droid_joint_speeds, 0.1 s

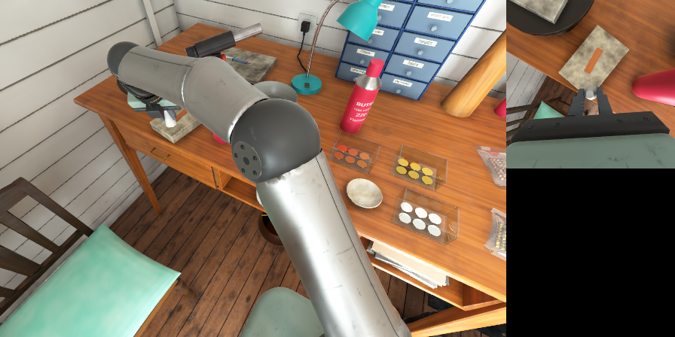R joints -60 43 18 62 -31 60 49, 342 650 101, 35 23 -91, 56 -83 0, 22. Torso joints 432. Camera -2 186 545, 53 29 -80, 48 -88 0

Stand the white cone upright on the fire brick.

[-0.05, 0.33, 0.00, -0.49, 0.00, 0.10, -0.15, 0.89, 0.000]
